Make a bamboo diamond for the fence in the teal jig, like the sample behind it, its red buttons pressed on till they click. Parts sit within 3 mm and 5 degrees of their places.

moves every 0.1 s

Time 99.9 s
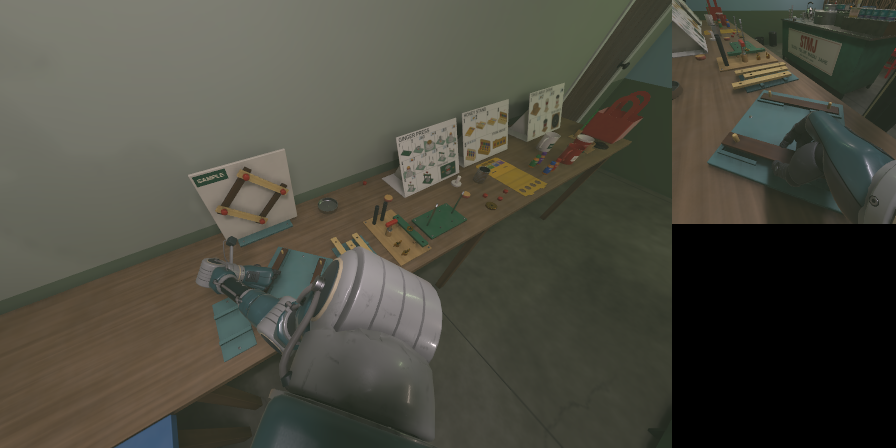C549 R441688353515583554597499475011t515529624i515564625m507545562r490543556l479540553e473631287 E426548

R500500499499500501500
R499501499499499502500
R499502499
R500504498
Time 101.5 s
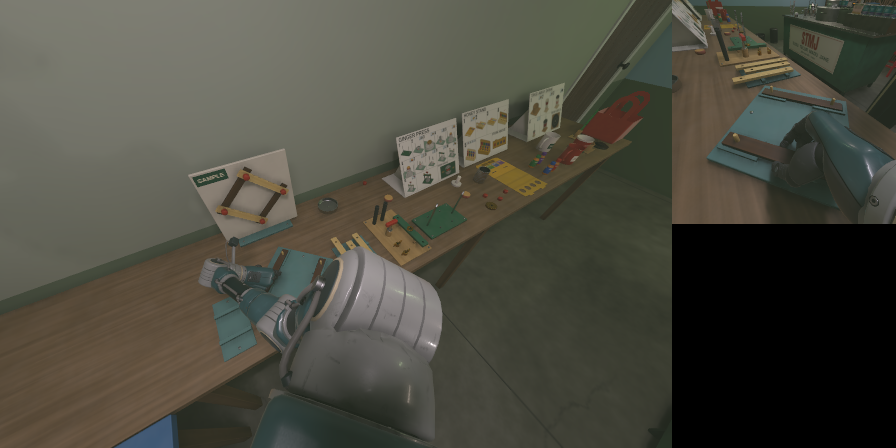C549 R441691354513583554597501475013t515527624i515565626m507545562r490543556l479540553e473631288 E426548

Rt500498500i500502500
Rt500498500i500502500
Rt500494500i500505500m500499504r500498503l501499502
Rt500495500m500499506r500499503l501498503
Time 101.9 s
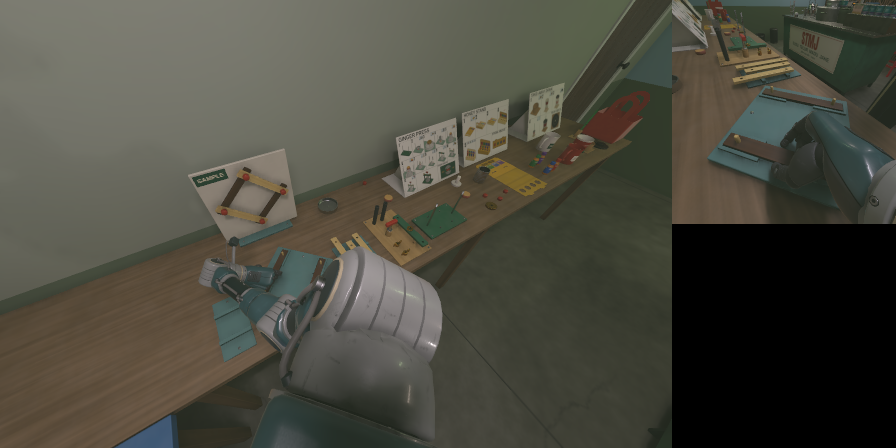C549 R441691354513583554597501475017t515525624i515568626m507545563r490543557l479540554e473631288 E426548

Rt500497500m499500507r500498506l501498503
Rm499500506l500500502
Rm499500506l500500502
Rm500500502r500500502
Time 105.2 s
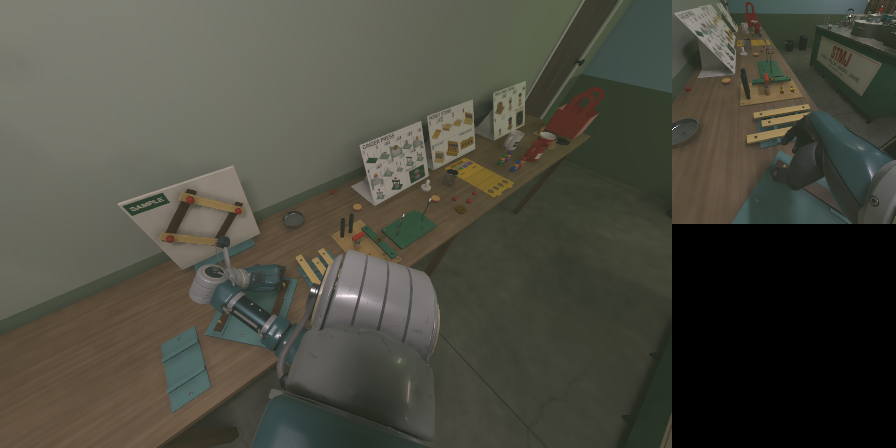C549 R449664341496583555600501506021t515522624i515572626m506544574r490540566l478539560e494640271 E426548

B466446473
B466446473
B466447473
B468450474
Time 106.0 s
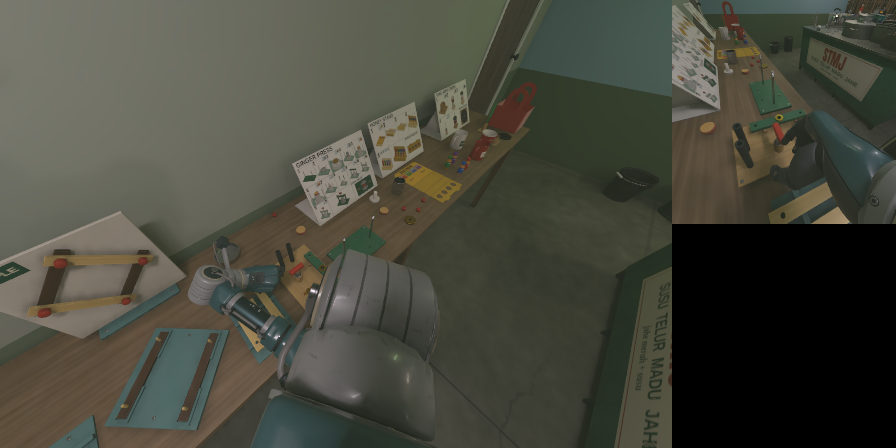C549 R448664340496583555600501506021t515522624i515572626m506544574r490540566l478539560e493640270 E426548

B485477488
B491484492
B496492496
hold
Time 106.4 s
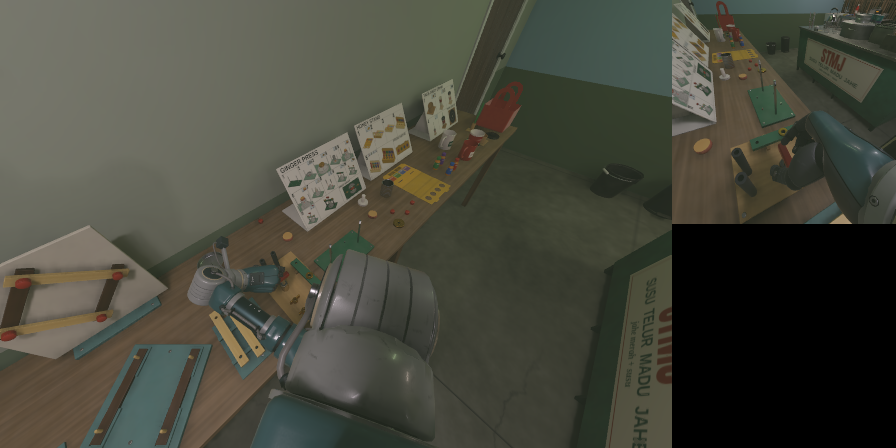C549 R448664340496583555600501506021t515522624i515572626m506544574r490540566l478539560e492640270 E426548

hold
hold
hold
hold
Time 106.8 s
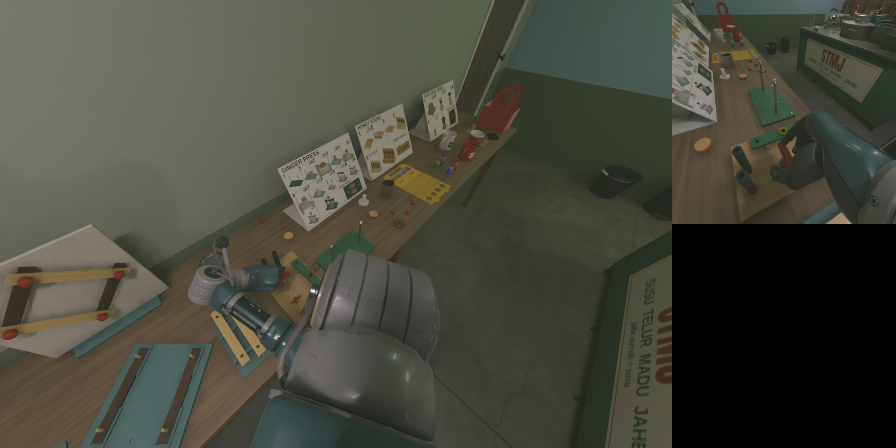C549 R449664341496583555600501506021t515522624i515572626m506544574r490540566l478539560e494640271 E426548

hold
hold
hold
E503501
E520504
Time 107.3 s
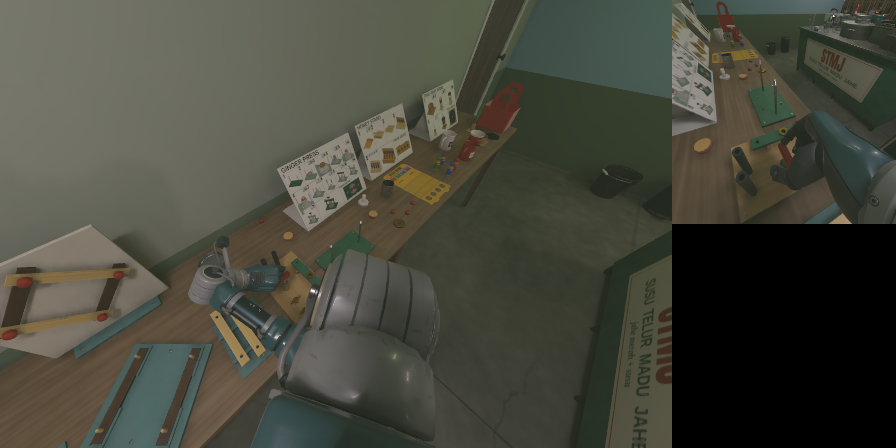C549 R449664341496583555600501506021t515522624i515572626m506544574r490540566l478539560e494640271 E426548

E548509
E582516
E614522
E639527
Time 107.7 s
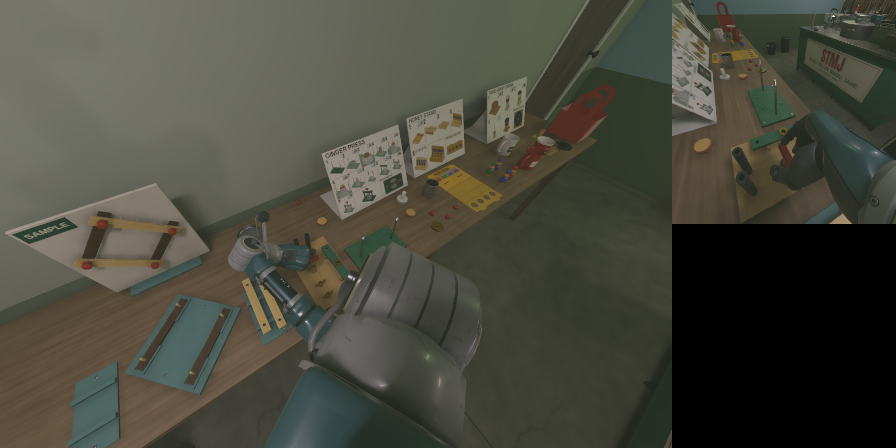C552 R481663351511583554598501479021t515522624i515572626m506544574r490540566l478539560e505639272 E441551

E653529
E655530
E645528
E624524
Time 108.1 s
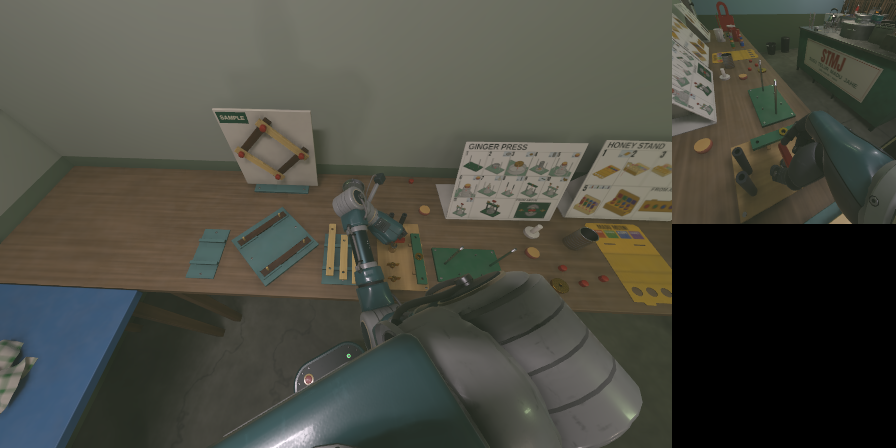C559 R557660341541583537566501425021t515522624i515572626m506544574r490540566l478539560e529637262 E478558

E593518
E556511
hold
hold
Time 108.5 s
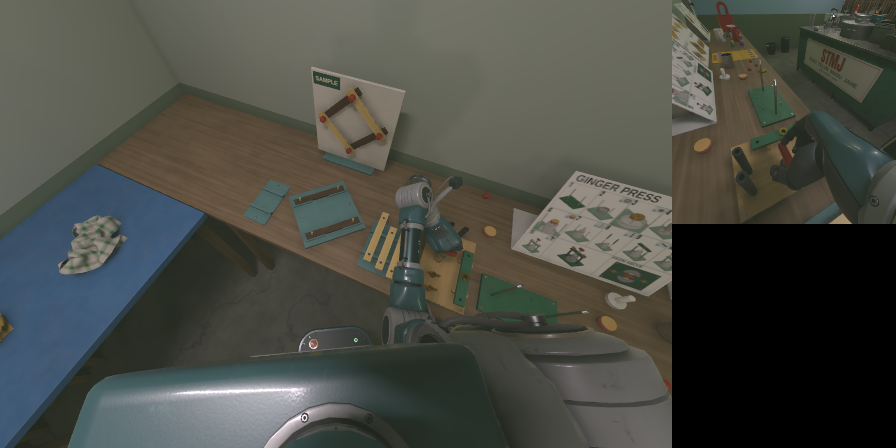C562 R588659318550583522540501408021t515522624i515572626m506544574r490540566l478539560e538636253 E496562

hold
hold
hold
hold
R490501501500496500500e502501495
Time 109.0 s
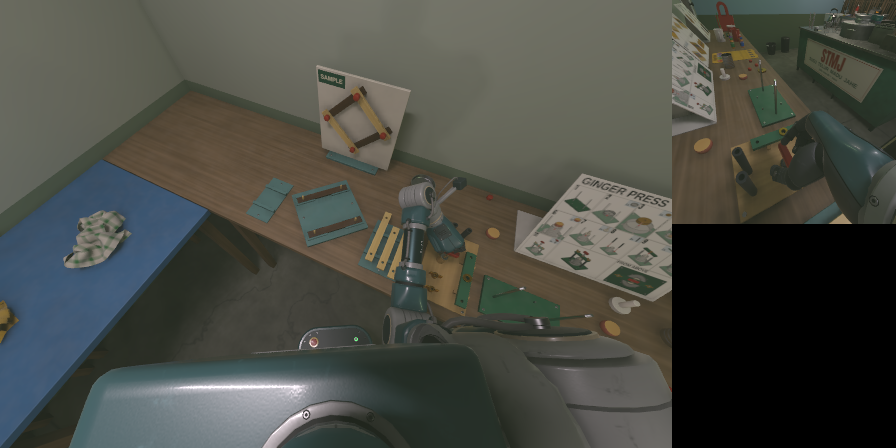C563 R589659317551583522539501408021t515522624i515572626m506544574r490540566l478539560e538636252 E496562

R481504504500491500500e501502490
R472506506500486499500e502502485
R467507508500483499500e499502484
R464508508500482500500e500502484
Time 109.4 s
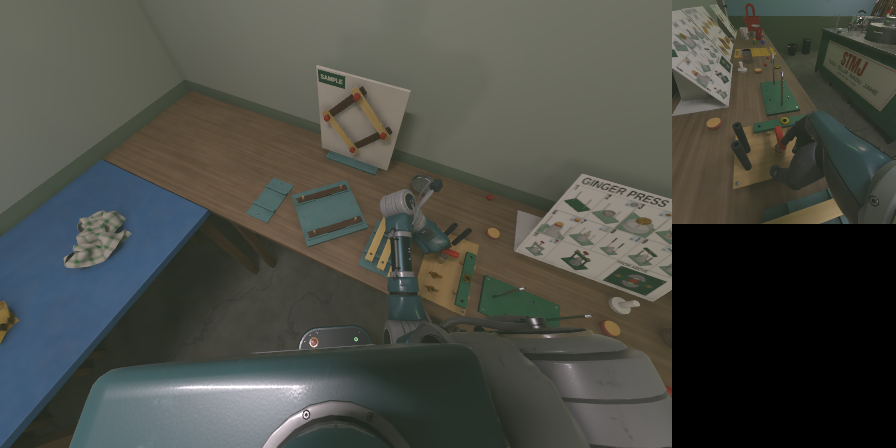C563 R577662321546583532557500418021t515522624i515572626m506544574r490540566l478539560e538636247 E496562

R463508509500481500500e501502486
R463508509500481500500e500501487
R463508509500481500500e498501488
R463508509501482500500e497500490
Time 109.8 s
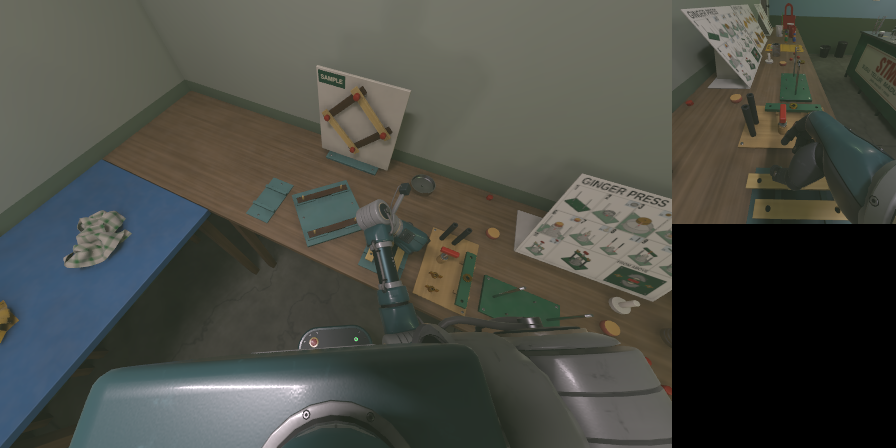C563 R562665325536583543577500436021t515522624i515572626m506544574r490540566l478539560e538637242 E496562

R464508509501482500500e499500492
R468507508500484500500e505500495
R473506507500486500500e506501498
R478505506500490500500e502500500
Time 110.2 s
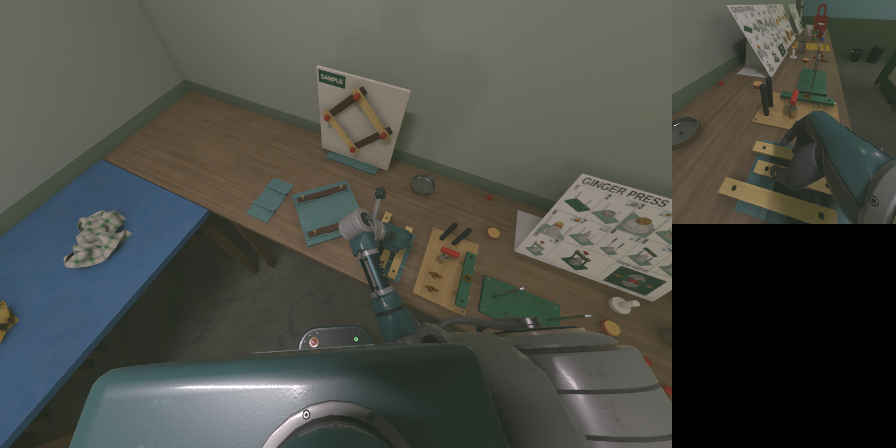C563 R549668329526583550589500454021t515522624i515572626m506544574r490540566l478539560e539637240 E496562

R481504504500494500500
R483502503
R486502503
R492501502
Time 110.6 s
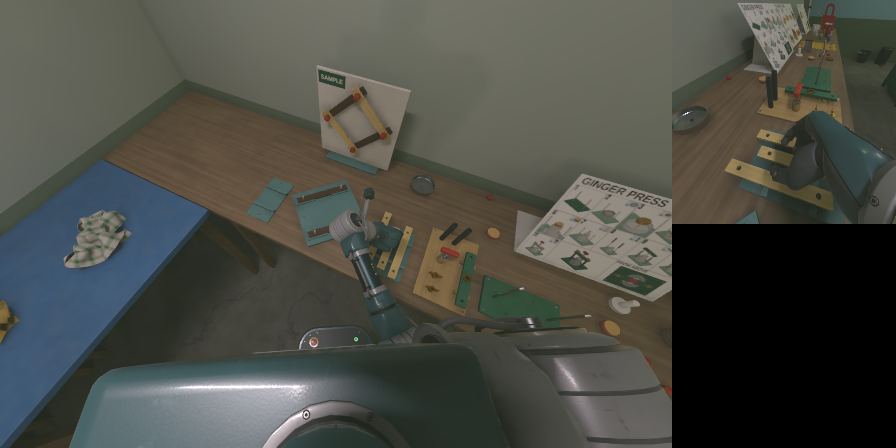C563 R543670331524583550590500457021t515522624i515572626m506544574r490540566l478539560e537637241 E496562

hold
hold
hold
hold
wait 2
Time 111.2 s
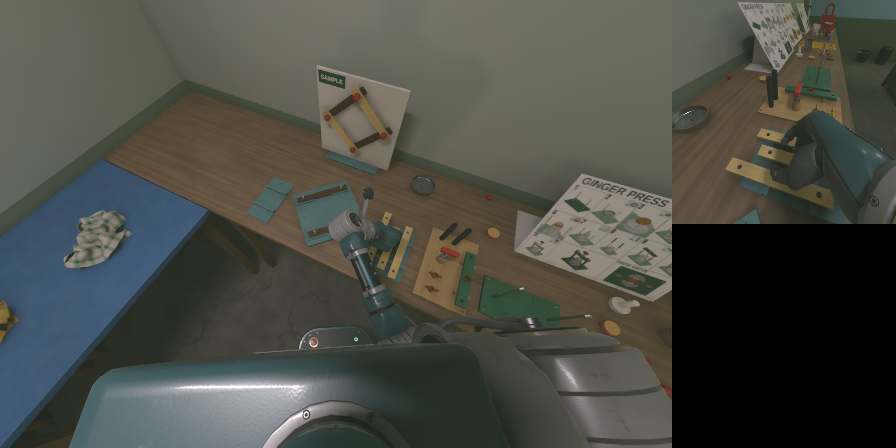C563 R543670331524583550590500457021t515522624i515572626m506544574r490540566l478539560e536637241 E496562

R495506501e505500504
R491514503e503500507
R489521505e501500509
R487524505501499500500e499499509
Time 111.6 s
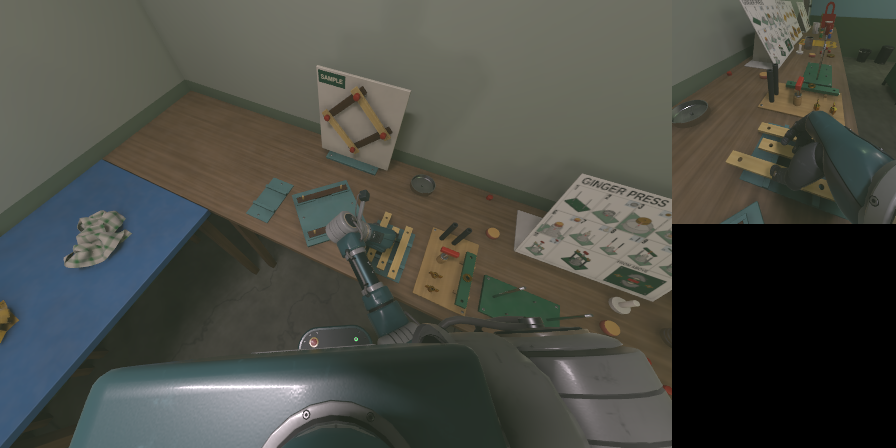C563 R540675332524583550590500457021t515522624i515572626m506544574r490540566l478539560e537637244 E496562

R491525503e499499506
R496524500
R498518499
R499512499
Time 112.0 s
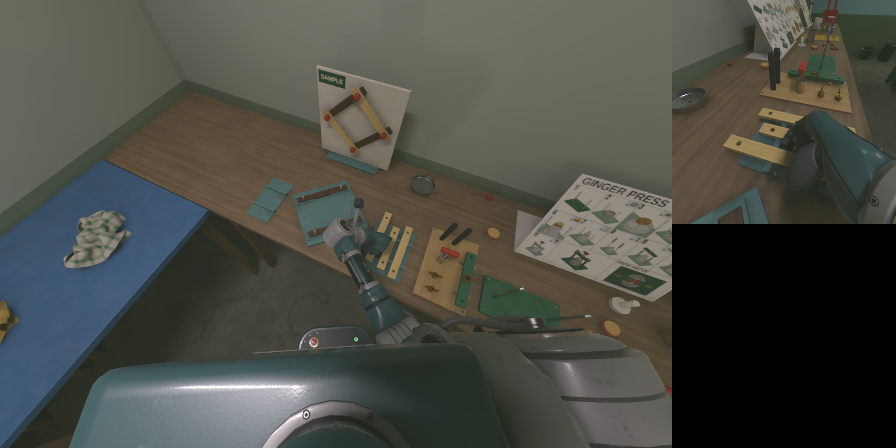C563 R538685333524582551590500457021t515522624i515572626m506544574r490540566l478539560e536637245 E496562

R499506499
hold
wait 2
Rt500505500i500494500
hold
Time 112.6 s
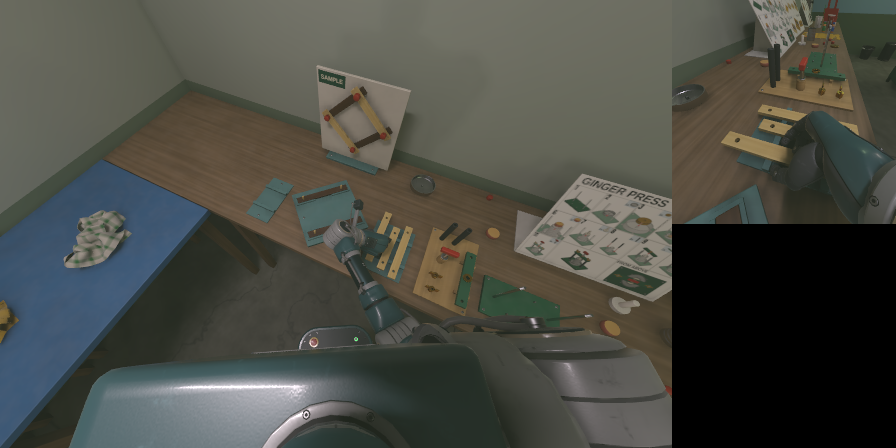C563 R538686333524582551590500457020t515522624i515571626m506544574r490540566l478539560e536637246 E496562

Ri500494500
Rt500504500i500494500
Rt500504500i500494500
Rt500501500i500499500
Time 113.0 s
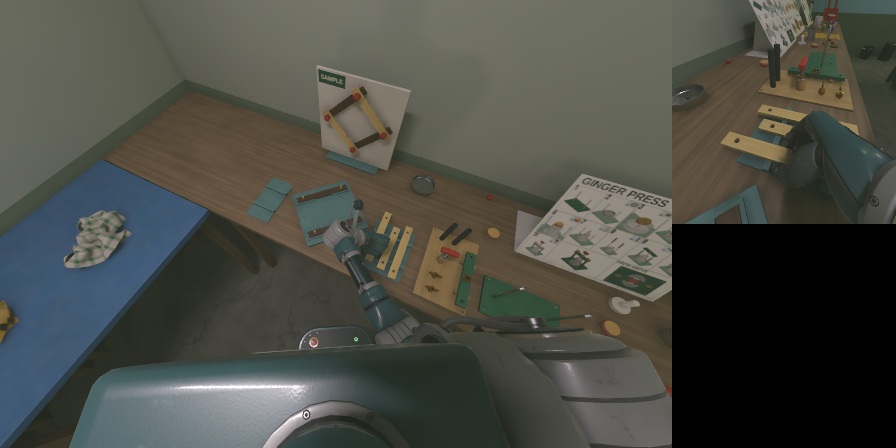C563 R538686333524582551590500457013t515527625i515565626m506544574r490540566l478539560e536637246 E496562

Rt501505499i501493498m500500499r500500499l501500499
Rt501511497i502488496m500500497r500500497l501500497
Rt502516495i503483494
Ri502485495m500500497r500500497
Rt501516495i502484495m500500497r500500497l500500498
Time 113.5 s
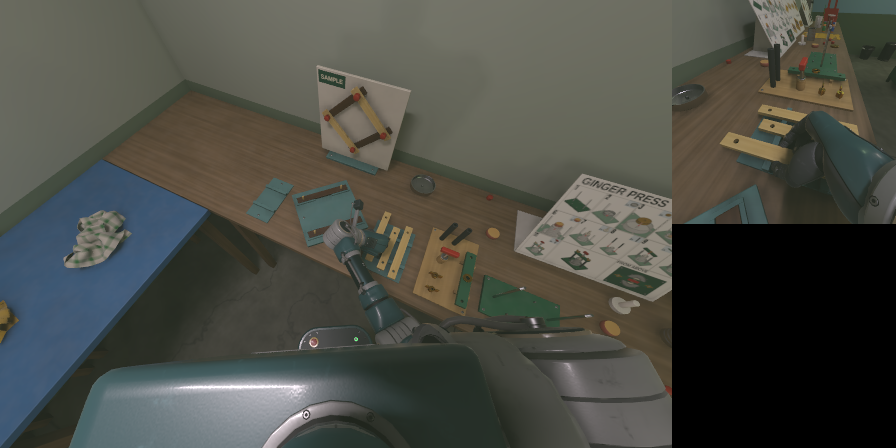C563 R538686333524582551590500457011t515528624i516563625m506544571r490540563l479539557e536637245 E496562

Rm500500497l500500498
Rt501516496m500500497r500500497l501501498
Rm500500497r500500497l501501498
hold
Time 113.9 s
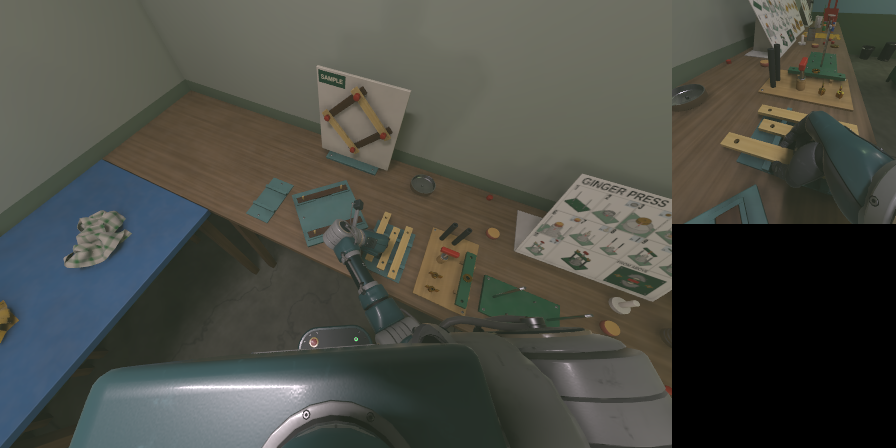C563 R538686333524582551590500457011t515528624i515563625m506544568r491540560l479540554e536637245 E496562

Rm500500497r500501497l500500498
hold
Rm500500497r499501498l500500498
R499493499
R499483499
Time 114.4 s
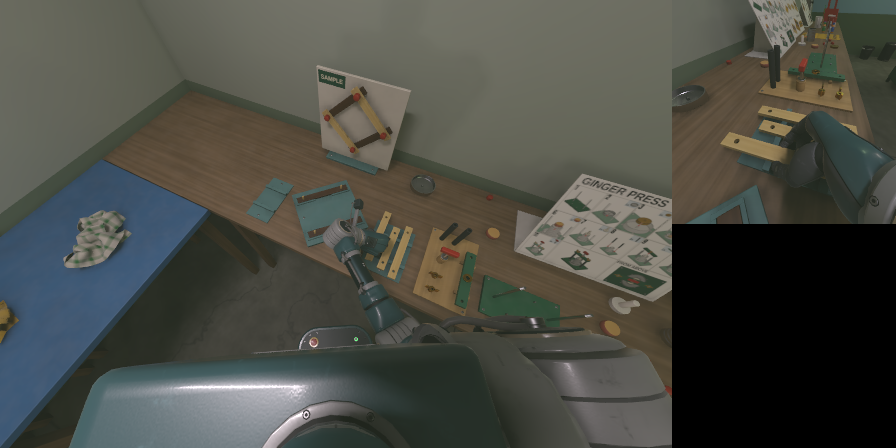C563 R538684333524582551590500457011t515528624i515563625m506544563r490541557l479540552e536637245 E496562

R499471499500498500500m500501499r500502499l500501499
R498461498500495500500
R491456495500490500500e512501492
R481457490500485499500e513501489
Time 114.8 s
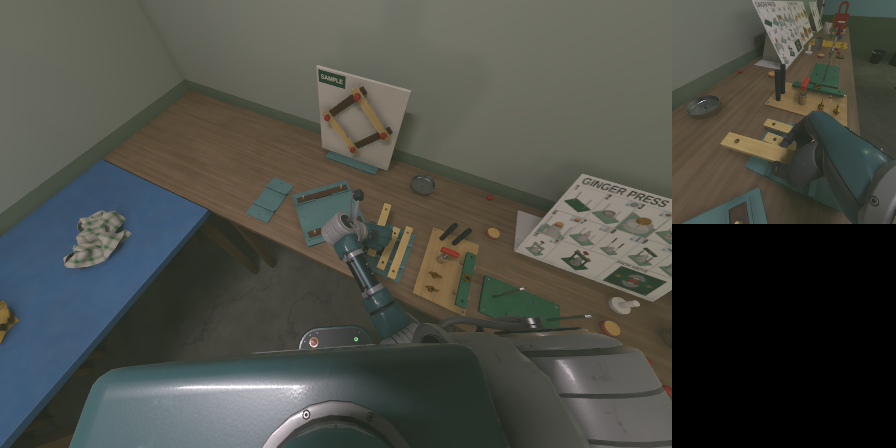C563 R536671333520583553593501464011t515528624i515563625m507545563r490542556l478541551e538637243 E496562

R471468497500482499500e507501496
R464485514500481499500e499500510
R465496535500481500500e497498525
R472500547500481500500e499496533
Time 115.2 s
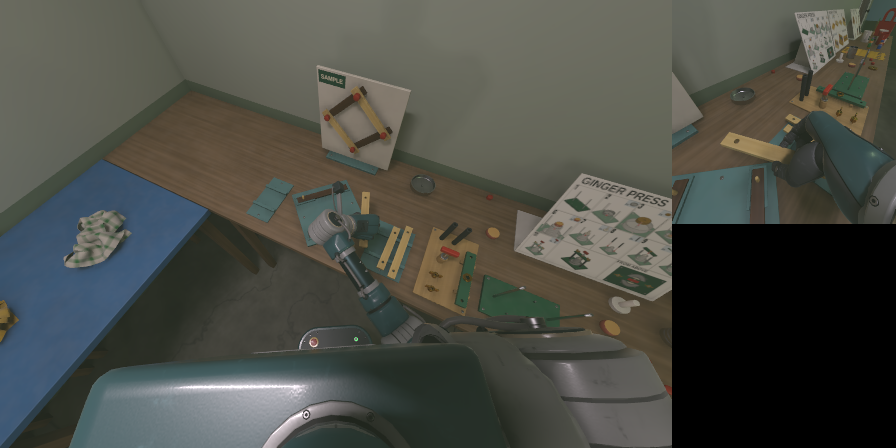C563 R521662341504583556600500493011t515528624i515563625m507545563r490542556l478541551e539637246 E496562

R479501553500480500500e502494535
R482504554500480500500e510491540
R485511549500481500500e522488544
R489521540500482500500e525487538
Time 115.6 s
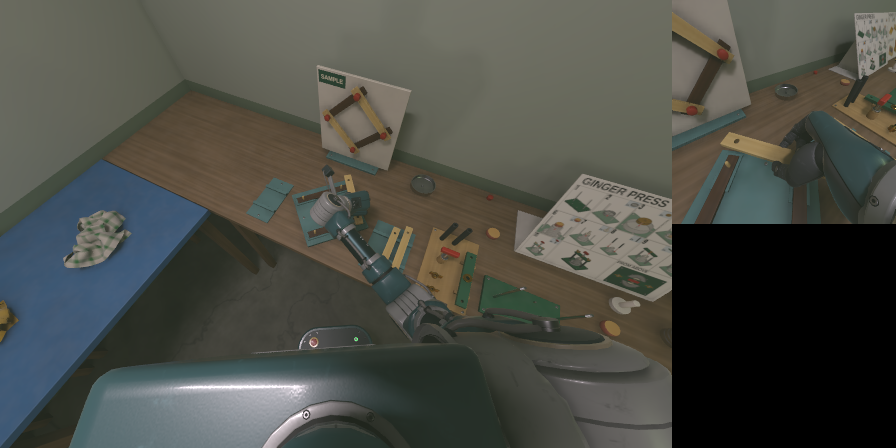C563 R513666362489583555598499521011t515528624i515563625m507545563r490542556l478541551e543633262 E496562

R493527528500486501500e517491523
R496527514500490501500
R498523505500494501500
R500518500
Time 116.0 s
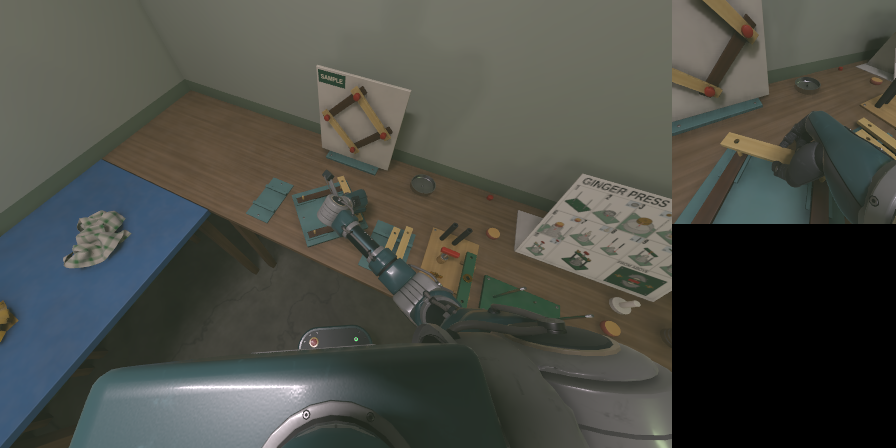C563 R511676367481583553594500533011t515528624i515563625m507545563r490542556l478541551e547631268 E496562

R500512499500499500500
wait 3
Rl501499502
hold
hold
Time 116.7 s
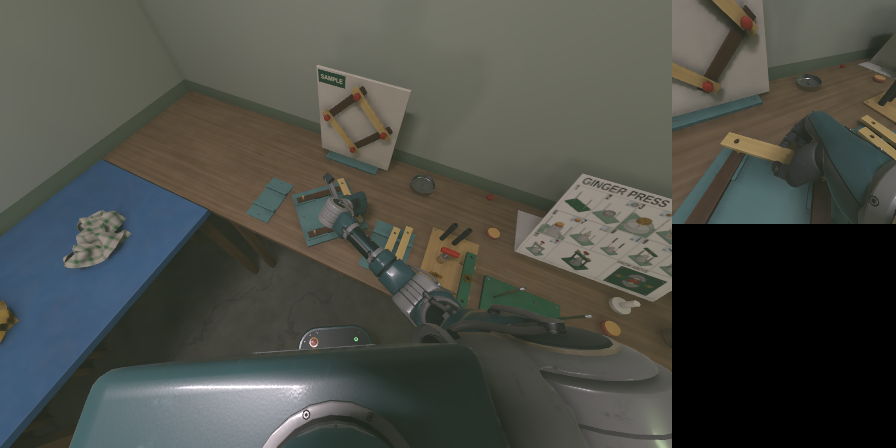C563 R511678367481583553594500533011t515528624i515563625m507545563r490543556l479541552e547631268 E496562

Rl501499501
hold
Rl501499501
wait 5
R498500500
hold
hold
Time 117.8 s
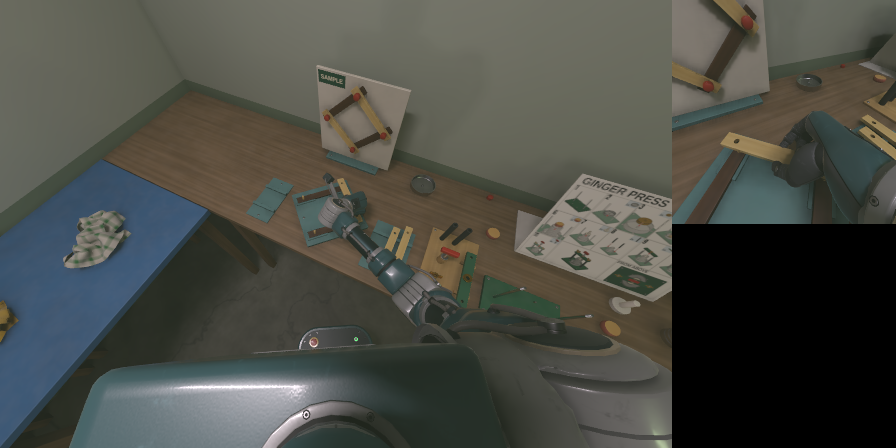C563 R511679368481583553594500533011t515528624i515563625m507545563r490543556l479539553e546631268 E496562

hold
R497499499501500501500
R496500499502500502500
R496502499
R498505499
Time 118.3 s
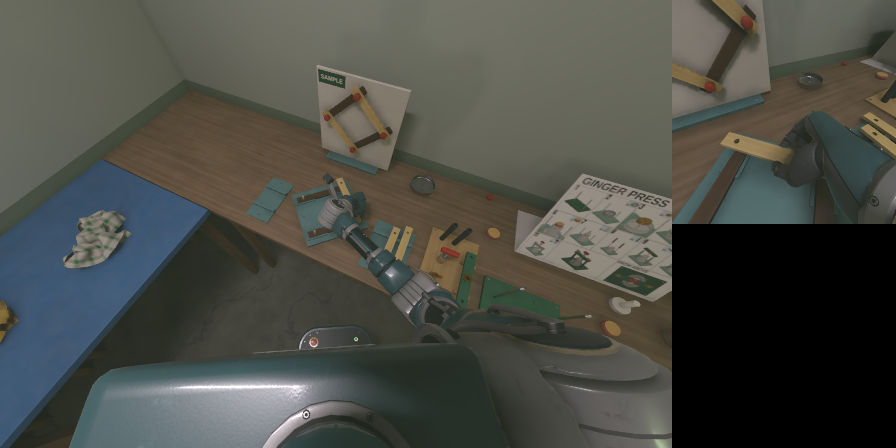C563 R510679368480581554594501533011t515528624i515563625m507545563r490543556l479539553e546631268 E496562

R499507499
R499508499
R499508499
R499508499
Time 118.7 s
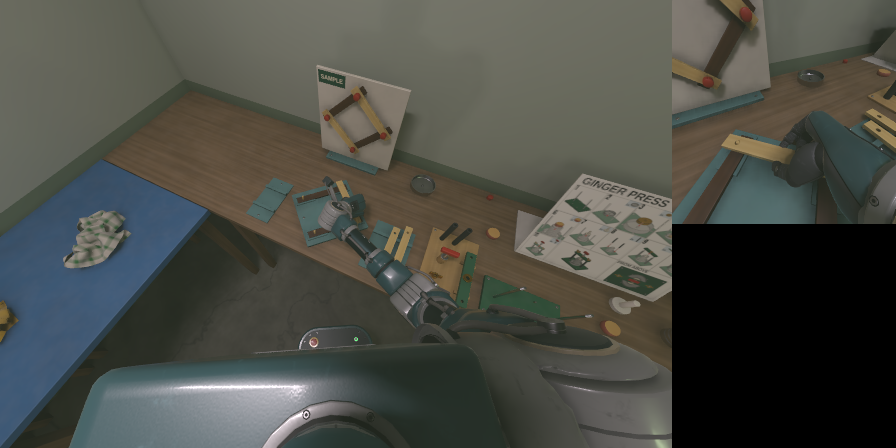C563 R510682368480582554594501533011t515528624i515563625m507545563r490543556l479539553e545631268 E496562

R500507499
R500505499
R500503499
hold
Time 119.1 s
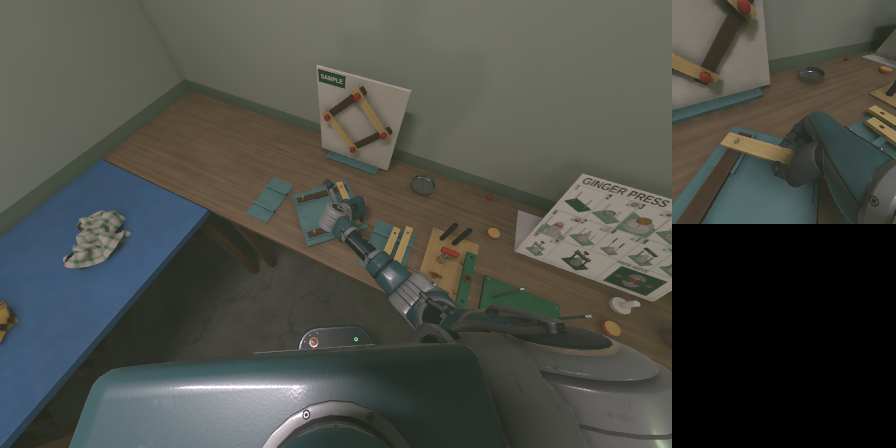C563 R510685368480581554594501533011t515528624i515563625m507545563r490543556l479539553e545631268 E496562

hold
R499500499t500508498i501492498l500499501
Rt499500500i500499500l500500501
Rt500499500i500501500l500501500
Rt500498500i500502500l500501500
Rt500498500i500502500
Rt500497500i500502500
Rt500495500i500506500m500499504r500499504l500500502
Rt500497500m500499506l501499504
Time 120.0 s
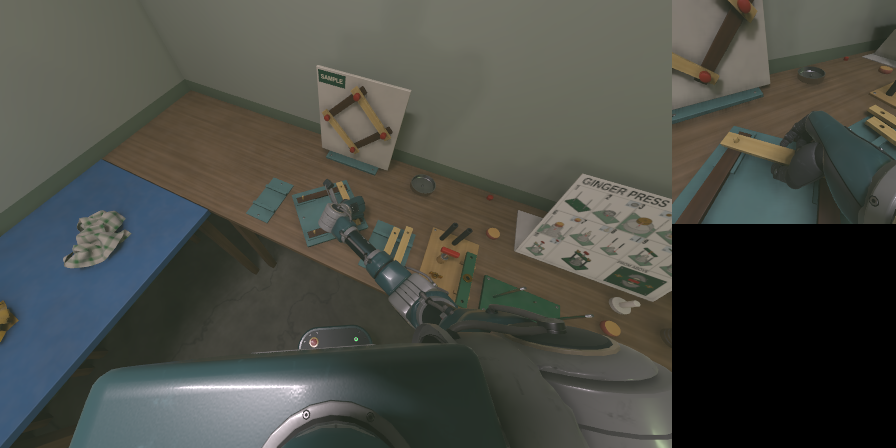C563 R510685368480582554594501533018t514523624i515568626m507545563r490542557l478540554e545631268 E496562

Rr500497504
Rt501500500m500500506r500499505l501500504
Rm500500506r500499505l500500502
hold
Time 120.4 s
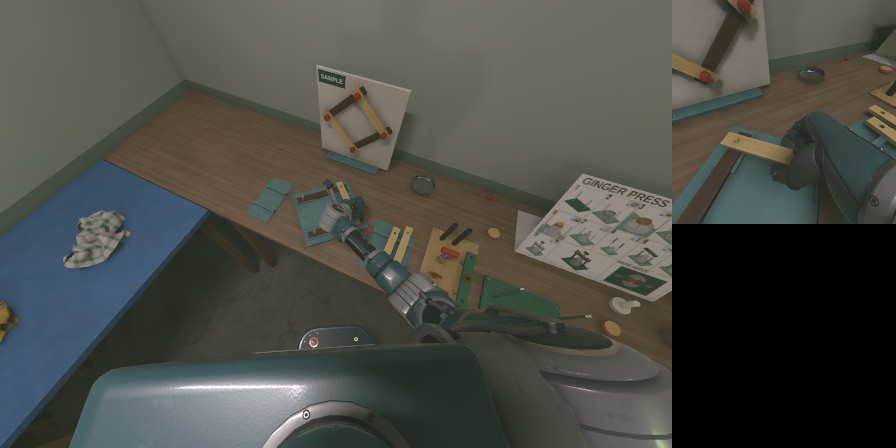C563 R510685368480582554594501533021t515522624i515572626m507544571r490540563l479539559e545631268 E496562

Rl500500501
Rr500500502
R499493499
R499483499
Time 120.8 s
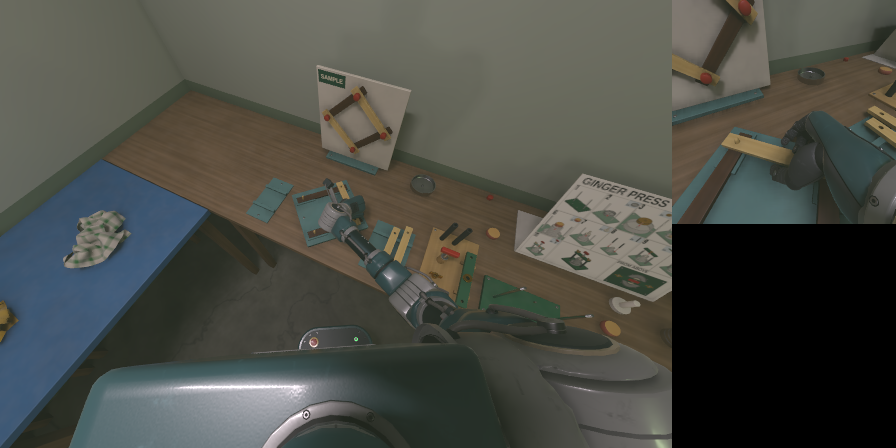C563 R510683368480581554594501533021t515522624i515572626m507544574r490540566l479539559e545631267 E496562

R500470498500501500500e507499501
R500461495500504500500e505499502
R502457487500509500500e500501497
R505460473500513500500e497504489
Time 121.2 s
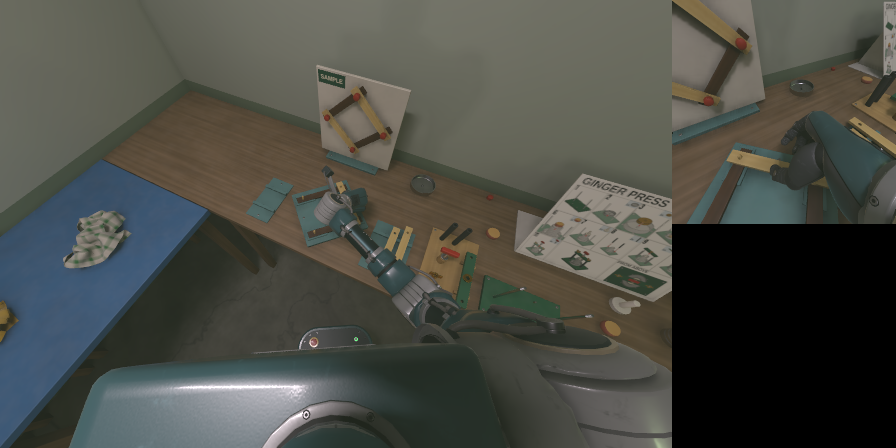C563 R511668364484582556597502525021t515522624i515572626m507544574r490540566l479539559e546631267 E496562

R512471461500516500500e500507480
R520486453500517499500e504508473
R529497452500517499500
R536500455499517499500
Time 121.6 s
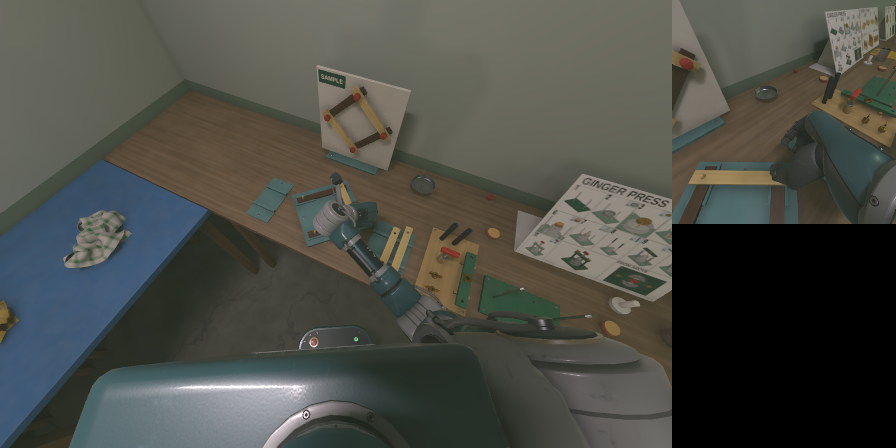C563 R522662346497582557600501502021t515522624i515572626m507544574r490540566l479539559e548634257 E496562

R541501459499517500500
R543501462499517500500e517502472
R544501463500517499500e518501474
R545500464500517499500e514500473
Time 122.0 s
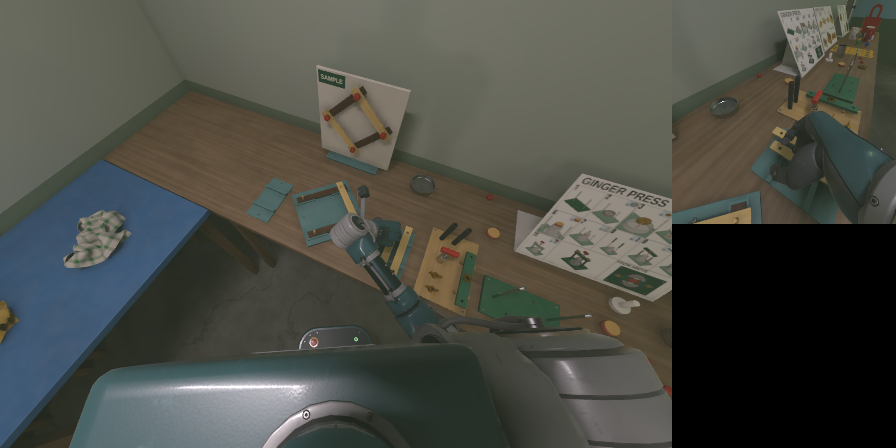C563 R540662331511582556598501479021t515522624i515572626m507544574r490540566l479539559e555635244 E496562

R543501465499517499500e502501467
R539503468499516499500e499500469
R531507473499512499500
R524511480500507499500
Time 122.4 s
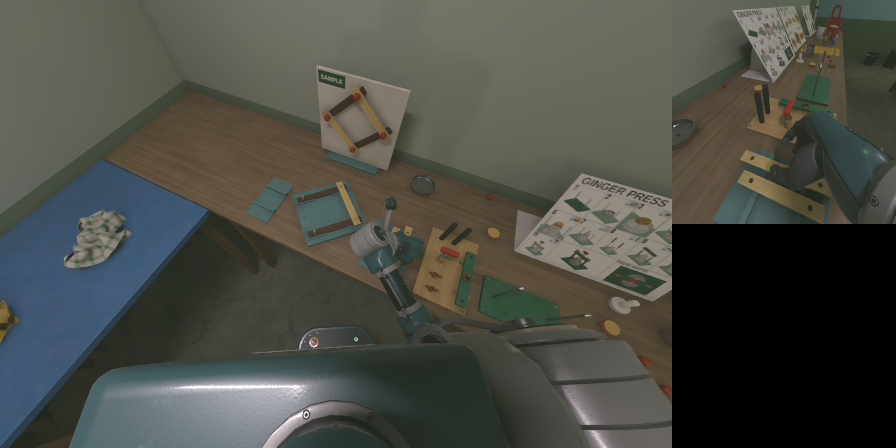C563 R556664319522583551592500461021t515522624i515572626m507544574r490540566l479539559e557636233 E496562

R516513487500504500500
R508513493
R502510497
hold
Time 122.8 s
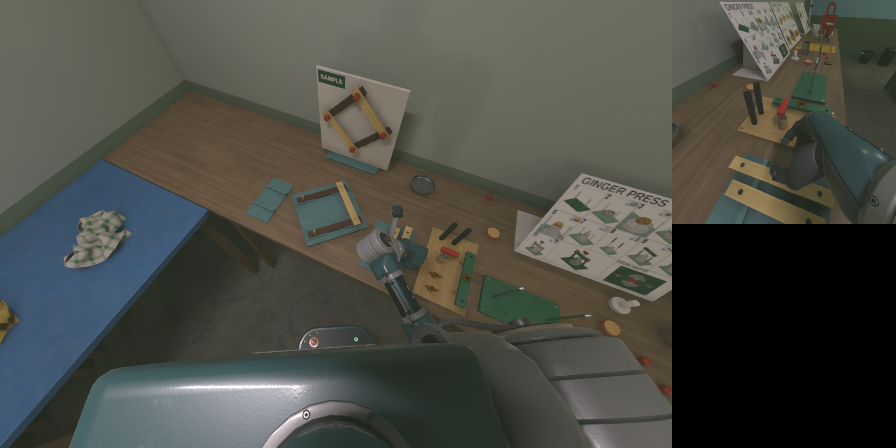C563 R560669317523583551591500458021t515522624i515572626m507544574r490540566l479539559e558635228 E496562

R499501499
hold
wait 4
R497509500
R494519501
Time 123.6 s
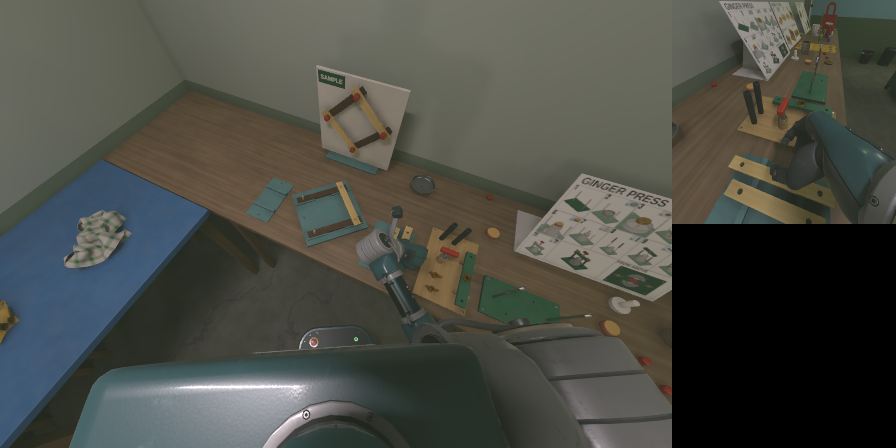C563 R559670317523583551591500458021t515522624i515572626m507544574r490540566l479539559e558635228 E496562

R493527501500501499500e494502503
R494528501e495501504
R496524500e496501503
R498517499
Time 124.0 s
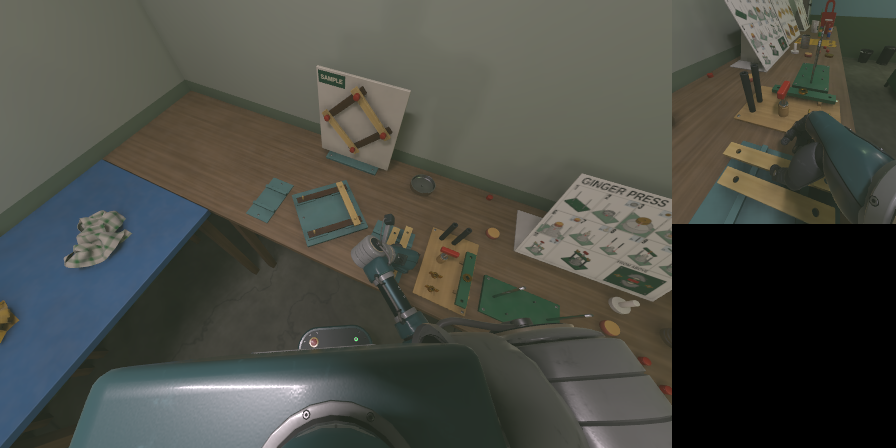C563 R557681318524583551590499457021t515522624i515572626m507544574r490540566l479539559e555636230 E496562

R500509498
R501502497
R500498498
R498497500
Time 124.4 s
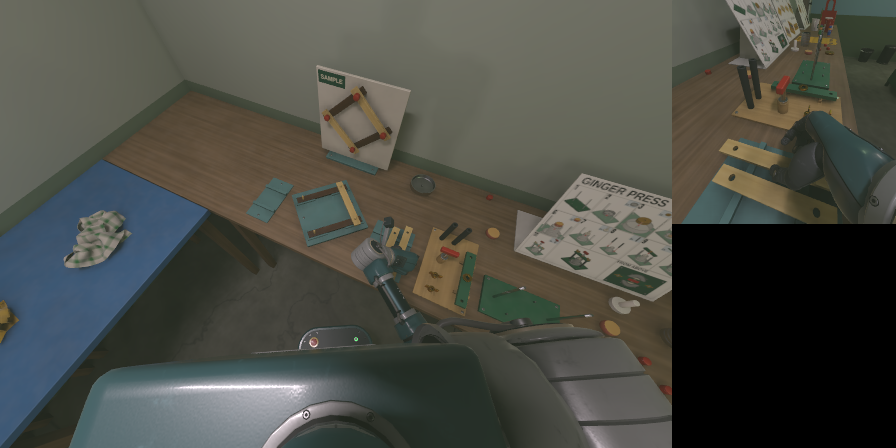C563 R558683317524583551591500458021t515522624i515572626m507544574r490540566l479539559e555636229 E496562

R497499501
R496502501
R497505500
R499505499
